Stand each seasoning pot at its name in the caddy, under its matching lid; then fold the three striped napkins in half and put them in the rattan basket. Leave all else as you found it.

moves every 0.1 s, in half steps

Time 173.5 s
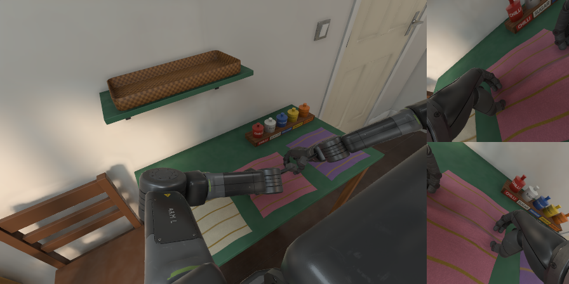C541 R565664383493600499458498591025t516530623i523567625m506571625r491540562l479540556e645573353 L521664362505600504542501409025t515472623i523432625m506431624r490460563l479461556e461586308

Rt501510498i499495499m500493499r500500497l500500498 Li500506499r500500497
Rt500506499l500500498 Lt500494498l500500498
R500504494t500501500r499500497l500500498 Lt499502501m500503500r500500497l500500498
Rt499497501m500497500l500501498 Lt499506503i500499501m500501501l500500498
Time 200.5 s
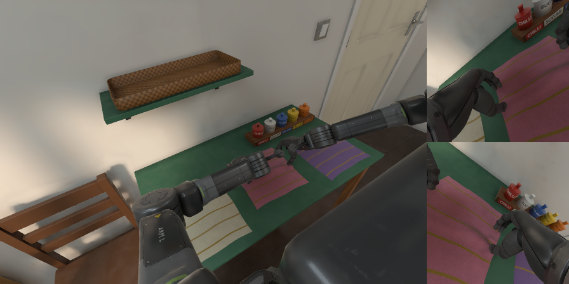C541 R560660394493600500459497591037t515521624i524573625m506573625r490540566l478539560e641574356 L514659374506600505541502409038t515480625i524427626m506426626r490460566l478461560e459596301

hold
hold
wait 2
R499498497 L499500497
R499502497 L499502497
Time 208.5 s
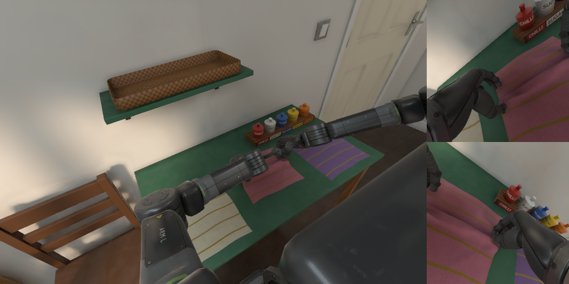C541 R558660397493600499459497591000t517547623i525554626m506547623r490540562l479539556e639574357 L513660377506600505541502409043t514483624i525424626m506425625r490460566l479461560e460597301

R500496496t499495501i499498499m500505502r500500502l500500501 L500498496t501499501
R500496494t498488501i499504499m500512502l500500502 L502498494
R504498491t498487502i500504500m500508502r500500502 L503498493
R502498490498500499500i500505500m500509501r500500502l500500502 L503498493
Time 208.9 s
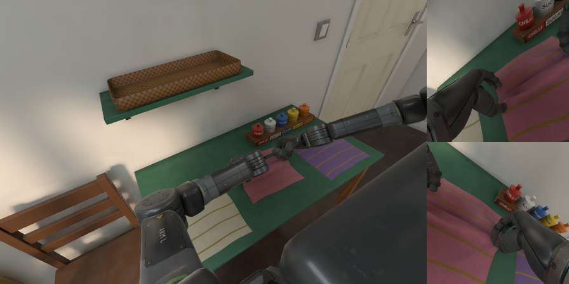C541 R559660396493600499459498591006t515536624i524558626m506556625r490540564l479539558e639574357 L514659376506600505541502409042t515482625i524425626m506425625r490460566l479461560e460597301

Rt500490500i500508500m500510500r500500502 L502498494
R500496496t500487500i499513500m500514500
Rt500486500i499515500m501515500
hold
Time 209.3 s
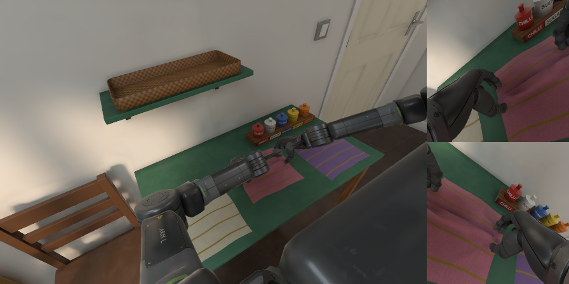C541 R559660396493600499459498591036t515522624i524573626m506573625r490540566l479539559e640574357 L514660376506600505541502409042t515482625i524425626m506425625r490460566l479461560e460597301

hold
hold
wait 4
R498500499 L499502497
R500504500 L501504498
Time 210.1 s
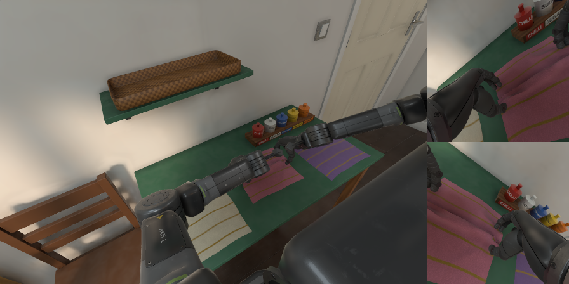C541 R559660396493600499459498591042t515519624i523576626m507575625r490540566l479539559e640574357 L514660376506600505541502409042t515482625i524425626m506425625r490460566l479461560e460597301

R500506500 L501506498
R501506498 L501506498
R499504497 L501506498
R499504497 L501504498
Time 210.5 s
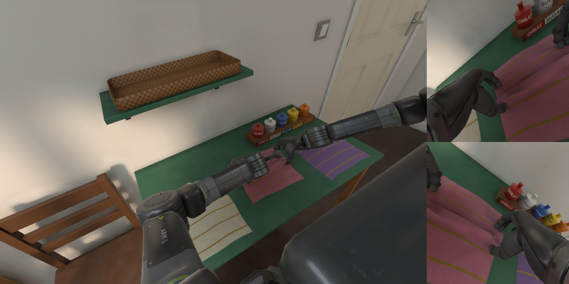C541 R559661396493600498459498591042t515519624i523576626m507575625r490540566l479539559e639575357 L514661376506600505541502409042t515482625i524425626m506425625r490460566l479461560e460598301

R498504499 L499504497
R500506500 L499506497
R499506497 L499506497
R499506497 L499504497
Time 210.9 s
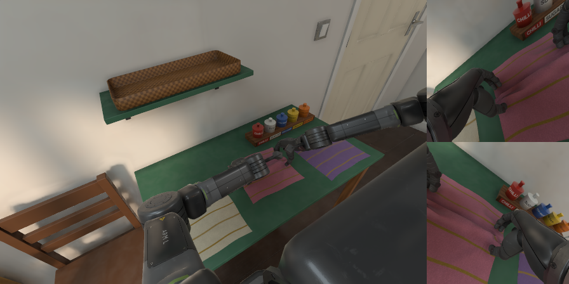C541 R559663396493600499459498591042t515519624i523576626m507575625r490540566l479539559e639576357 L514663376506600505541502409042t515482625i524425626m506425625r490460566l479461560e461599301

R499504497 L499504497
R501504498 L499506497
R499504497 L499506497
R499506497t500501500i500499500m500499500 L499506497t500498500i500501500m500501500
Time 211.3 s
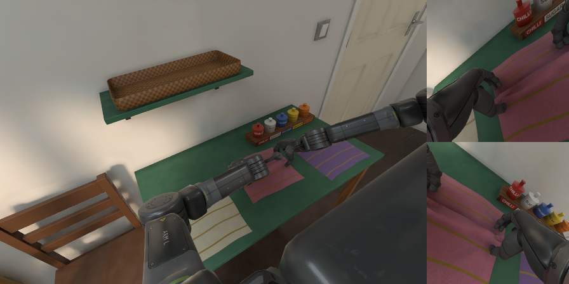C541 R559664396493600499459498591042t515519624i523576626m507575625r490540566l479539559e638576357 L514664376506600505541502409042t515482624i524425626m506425625r490460566l479461560e461599301

Rt500505500i500497500m500497500r500500499 Lt501494499i499504499m500503499r500500499l500500499
Rt501510499i500495499m500495499r500500497l500500497 Lt501490498i499506499m500505499r500500497l500500497
Rt501513498i500494499m500493499l501500497 Ll501500497
Rt502517497i500493499m500492498r500500497 Lt501488498i500504499m500504499r500500497
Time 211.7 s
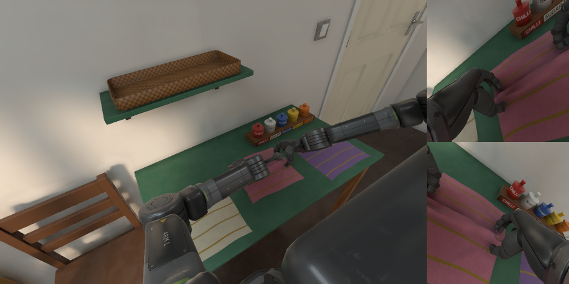C541 R559664396493600498459499591035t515521624i523570625m506571624r490540563l479539557e638577357 L515664375506600505541502409033t515477623i523430625m506429624r490460563l479461557e461599301

Rr500500497l501501498 Lt501488498i500504499m500504499r500500497l501499497
Rt501510498m500496499l501500498 L497506501t501491499i500503500r500500497
Rt500503500m500498501r500500497l500500498 Lt500497500m500502500r500500497l500500498
Rt499497501l500500498 Lt501499501i500500501m500500501r500500497l500500498
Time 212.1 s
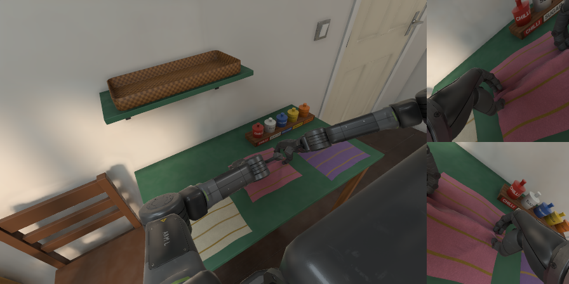C541 R559664396493600499459498591016t516535622i523565624m506566623r490540560l479539555e638577357 L515664375506600505541502409023t515471623i523434624m506433624r491460560l479460554e461599300

R501504498t499495502i500501501m500501502r500501498 Lt501500501r499499498l500499498
Rm500501501l500501499 L496504500r499498500l500499500
R501506498r500501501l500501501 Lt500501500
Rt499496501m500501501l500500501 Ll500500501
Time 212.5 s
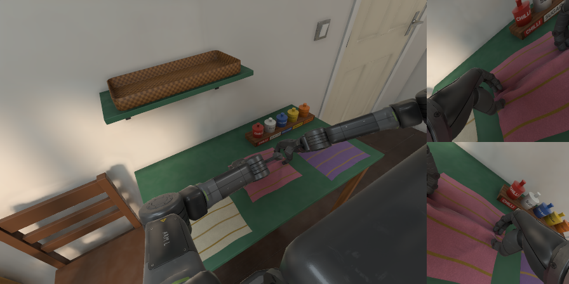C541 R559664396493600499459498591018t516533623i523566625m506565624r490541559l479540553e638577357 L514664375506600505541502409024t515472624i523434625m506433624r490459559l479460553e461599301

Rt499495501i500501500m500502501r500500502l500500502 Lt500501500i500499500r500500502l500500502
Rt499492501i500503500m500504501r500500502l500499504 Lt500503501i501498500m500498501r500501504l501502503
Rt499491501i500504500m500505501 L496506499t500504501i501497500r500500504l501502504
Rt499491502m500505502r500500502l501499504 Lm500497501r500499504
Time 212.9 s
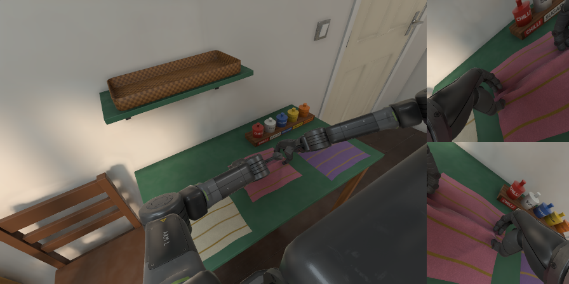C541 R559664396493600499459498591019t516532623i523567625m506565624r490541561l478540557e638577357 L514664376506600505541502409025t515472624i524432625m506433625r490460562l479461556e461599301

Rt499490502i501503501m500506502r500500502l500500502 Lt500505501r500500502l500500502
Rt499493502m500504502r500499504l500500501 Lt500502501m500499501r500501502l500499502
R501506496t500499501i500499500m500501501r500499502 L499506497t500497500i499502500m500502500r500501501l500499501
Rt500503500i499497499m500498500r500500498l501500497 Lt501493498i499504499m500504499r500500497l500499498
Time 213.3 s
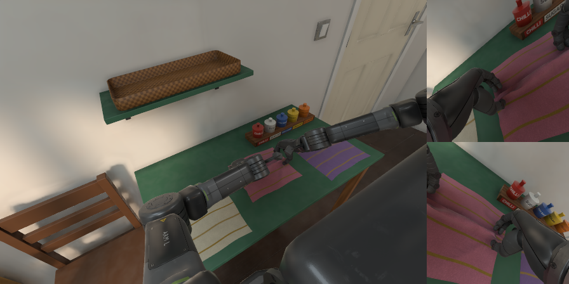C541 R559664396493600499459498591022t516531623i524569625m506566624r490540565l478539559e638577357 L514664376506600505541502409026t515473624i524431625m506432625r490460565l479461559e461599301

Lt501492499r500500497l501500497
Rt500505499i500496499m500497499r500500497 Lt501490497i500504499m500505498r500500497l501500497
R501504498t500509498i500495499m500495499r500500497l501501498 Lt502486496i500505499m500505498r500500497l501499498
Rt501513496i500494499m500493498l501501498 L496504500t502483495i499507499m500507498l500500498
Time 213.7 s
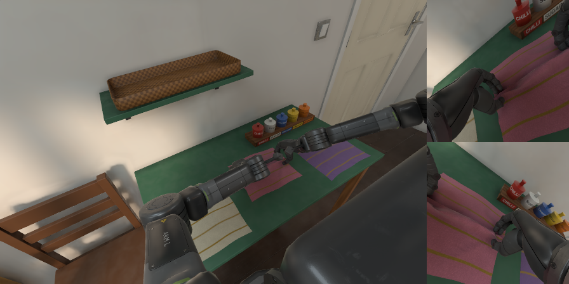C541 R559664396493600499459498591016t516533623i523564624m506564624r490540561l479540556e638577357 L515664375506600505541502409012t516464622i523437624m506438623r490460561l479460556e461600300

R500506500t501516495i499493499m500492498r500500497l500500498 Lt501487496i499506499m500506499r500500497l500500498
Rt501510497l500500498 L499502497t500494498i499504499l500500498
Rt500503500m500496500r500501497l500500498 L499504497t500500501i500503500r500499497l500499498
Rt500499501i500499500m500499501l500501498 Lt499505503i500501501m500500501l500499498
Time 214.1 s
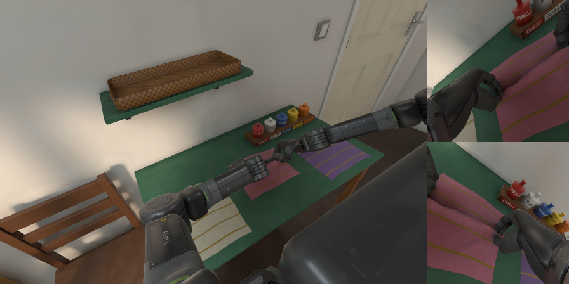C541 R558665397493600499459498591000t516545620i523560624m506559623r491541558l479540553e638577357 L514665376506600505541503409000t517453619i522441623m506443622r490460558l479460553e461600300

Rt499496502m500500501 L500504496t499507504i501499501m500498502l500499498
R501506496t499495502i501500501r499501499l500501499 L500506496m500498502
Rt499495502i501501501m500501501 Lt499507503m500497502r500500502l500500501
Rt500499501i500500501m500499501r499501501l500500501 Lt499511504i501499502m500497503r500501509l501502508
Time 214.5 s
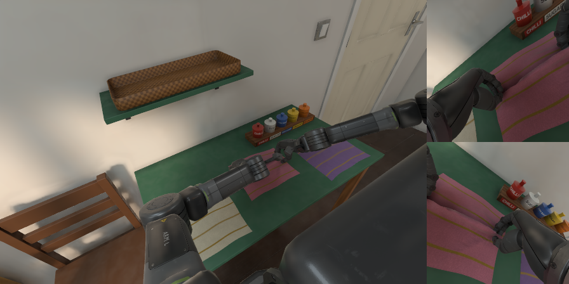C541 R558664397492600499459498591003t516541622i523559624m506559623r490542556l478541552e638577357 L514664376506600506541503409000t516456621i523441624m506443623r490459558l478459553e461600300

Rt500502500i500499500m500498501r500501500 Lt499513504m500496503
Rt500505498i500497499m500496499l501500500 L500506496t499509503m500498502
Rt501509496i500494498m499494498l500500499 Lt499504502i500500499
Rt501507498i499495499m499495499l500501499 L500506496t500499500i499502499m500501500r500500498l500500499
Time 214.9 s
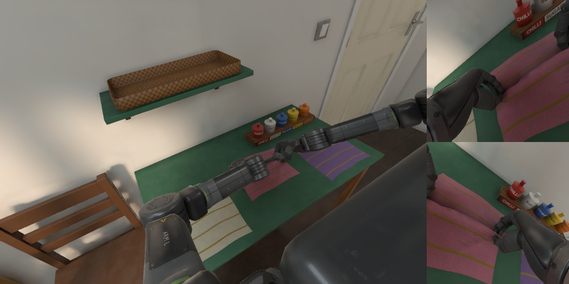C541 R558664397492600499459497591000t516543622i523558624m506557623r490543557l478541552e638577357 L514664376506600506541503409000t516457622i524442625m506443624r490460566l479461559e461600300

Rt501507498i499496499 Lt500497500i499504499m500502500r500500497l500500497
R502506494t501511496i499494498m500494498 Lt500495498i499504499m500503499r500500497
Rt502514494i499492497m500492497 Lt500492497i499505498m500505498r500500497l501500497
Rt502519491i498489496m500490496 Lt501487494i499507497m500508496r500500497
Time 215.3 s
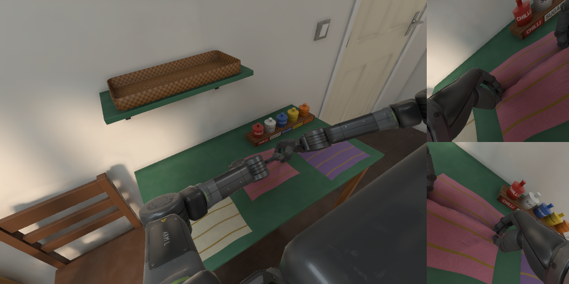C541 R558664397492600499459498591000t516543622i523558624m506557623r490543556l478542551e638577357 L514664376506600505541503409000t516453621i522445624m506446623r490460562l479461556e461600300

R502506494t503522489i498488495m499489495 Lt502481490i499511495m499510495r500500497l501499498
Rm499489495r500500499 Lm499509496r500500497l500500498
Rt503522489i498487495m499488495 L501504496498500499500l500500498
Lr500499498l500499498
Lt503484492i497511496
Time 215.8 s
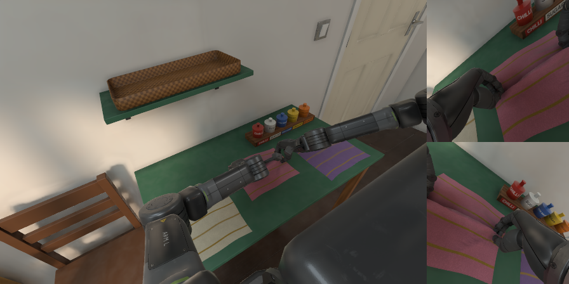C541 R558664397493600499459498591000t516543622i523558624m506556624r490543556l478542551e638577357 L514664376506600505541502409000t516450619i524446623m505449622r491460559l479460553e461600300

Rt503523489 Lr499499499l500499499
Ri498486495 L501506496r499499499
Lt503484491m500508496l500499499
Lt499511504i500497501m501495503r500500501l500500501
R498498499500500500500m499487494 L498498499500500500500t499507504i500501501m501499503r500501509l500502508
Lt499505504m501500503
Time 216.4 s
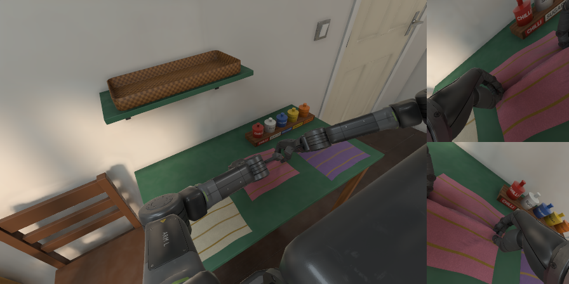C541 R558664397492600499459497591000t516543622i523558625m507556624r490543556l478542551e638577357 L514664376506600505541503409000t516454622i524444625m506449624r490460563l478461557e461600300

Rt503524488 L500500500i500503501m501501502
L501502498t499501502i500505500m500503501
Ri498485494 Lt499499501i499506499m500504500
Li499508498m500504500
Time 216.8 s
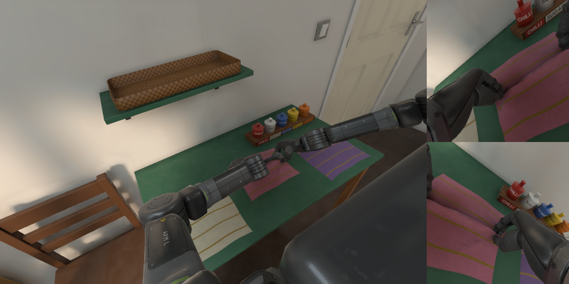C541 R558664397493600499459498591000t517543622i524558625m508555624r490543556l478542551e638577357 L514663376505600506541503409000t516454625i525447626m506451626r490460566l478461560e461599300

R501496498499500502500 L501502496t500493496i498508497m499505497r500500499l501500499
R501494498 L501500496t501478491i495515495m498512494r500500497l501500497
R500490500499500504500 L501496496t503468484i493519492m498517490
R498486499498500506500 L501490498r500500497l501500497
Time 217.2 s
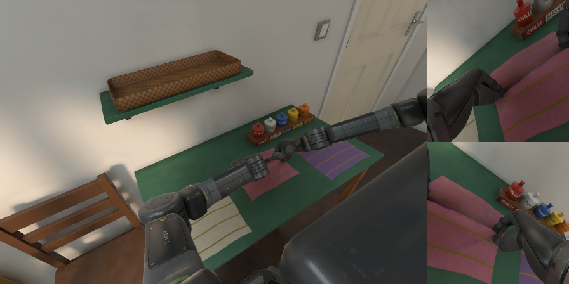C541 R559664397491600499459498591000t517543622i525557625m508556624r490543556l478542551e639576357 L514664376506600505541502409000t517453624i525448626m507453625r490460563l479461557e461599300

R500484500495500507500 L499486497498500499500r500500497
R501482498495500509500 L501484498t503473486i494515493m498512492
R501484498496500509500 L502484501t501487494i497505498m500504496r500500501l500500501
R501484498497500507500 L504484501499500502500t500501499i499500499m500497499r500499503l500500503
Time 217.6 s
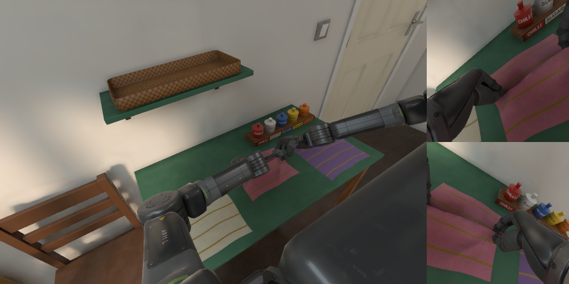C541 R558660397485599496459498591000t517543622i525557625m508556624r490543556l478542551e641574355 L514661376506600504541501409000t516452624i525447626m506452625r490460562l479461556e461598301

R501488498495500507500 L504486501497500503500t499511500i499499498m501489501r500500504l500500503
R501486498495500509500 L504488501t499508501i499499499m500494501r500500502
R503488499496500509500 L504490501497500501500t499512501i500494499m500490501r500500502l500500502
R501486498496500509500 L506490502499500502500t499506501i500496500m500496500
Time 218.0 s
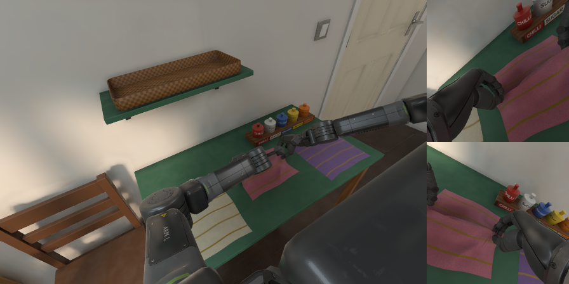C541 R559658397479598493459498591000t517543622i525557625m508556624r490543556l478542551e643573354 L515659377504600502541500409004t515462624i524444625m506443625r490460565l479461559e462597302

R501488498496500509500 L507490503499500504500t500509500i500492500m500492500r500500501
R503488499496500509500 L506490502t500504500i500496500m500497500
R503490499497500507500 L504492501497500501500t500508500i500492500m500493500
R501492498 L502492501497500501500t500504500i500496500m500497500
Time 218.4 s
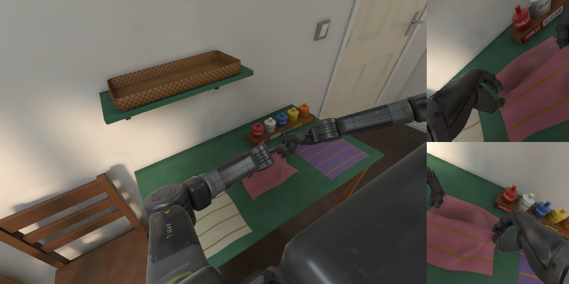C541 R559656397474596490459498591000t517543622i525557625m508556624r490543556l478542551e645572353 L516657377502600501541500409019t515470624i524436625m506436625r490460566l479461560e464596304

R499494497499498504500 Lt500508500i500493500m500492500
R499496497 L501496498t500511500i500489500m500489500
Lt500511500i500489500m500489500
hold
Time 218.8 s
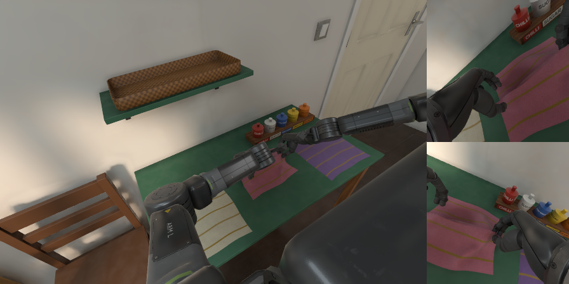C541 R559656397473596489459498591000t517543622i525557625m508556624r490543556l478542551e645571353 L516657377502600500541499409042t515482624i524424625m507424625r490460566l479461560e464596304

hold
hold
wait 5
R497496497
hold
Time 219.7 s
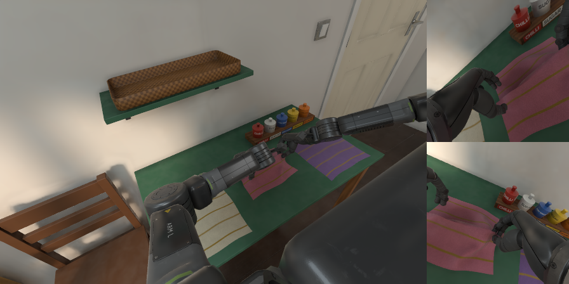C541 R559656397473596489459498591000t517543622i525557625m508556624r490543556l478542551e645571353 L516657377502600500541499409046t515483624i524423625m507423625r490460566l479461560e464596304

hold
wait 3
L501500498
L503504499t500499500i500502500m500501500
L503512497t500495500i500501501m500502500l500500499
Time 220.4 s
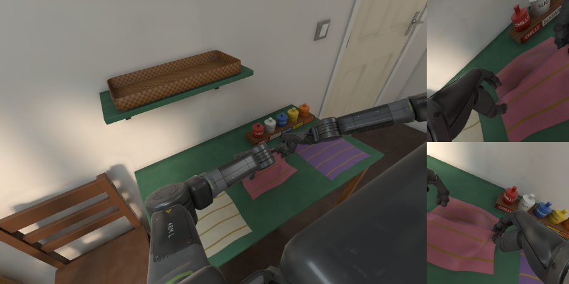C541 R559656397473596490459498591000t517543622i525557625m508556624r490543556l478542551e645571353 L517658378502600500541499409045t515483624i524423625m507423625r490460566l479461560e465596304

L503516497502500501500t500498500i500501500l500500499
L503516497t500497500i500501500
L505514498t500501500i500502500m500501500l500500501
L503512497
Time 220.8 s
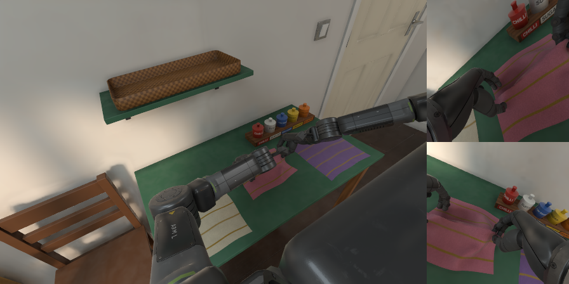C541 R559656397473596490459498591000t517543622i525557625m508556624r490543556l478542551e645571353 L518661377502600501541500409040t515480624i524425625m506425625r490460566l479461559e466598304

L501508498t500501500
hold
hold
L501498498
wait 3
L499502497
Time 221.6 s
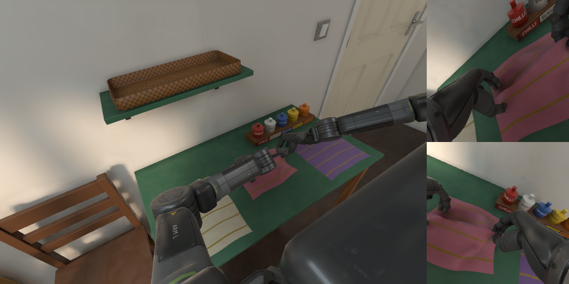C541 R559656397473596489459498591000t517543622i525557625m508556624r490543556l478542551e645571353 L518662377502600501541500409040t515481624i524426625m506425625r490460566l478461560e467599304

L499506497
L499508497
L501508498
L501508498
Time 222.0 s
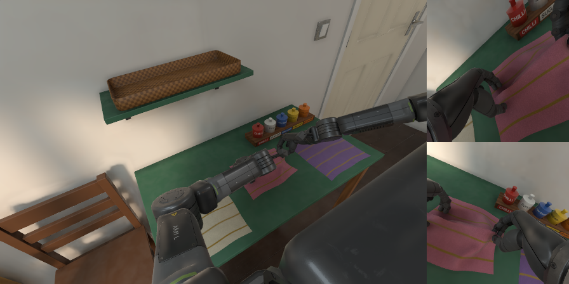C541 R559656397473596490459498591000t517543622i525557625m508556624r490543556l478542551e645571353 L518664378502600501541500409040t514481624i524426625m506426625r490460566l478461560e467599303

L499510497
Lt501499500
R500500500 L500508496t501498500i500501500m500501500
Lt501491499i500504499m500503499r500500498l501500498
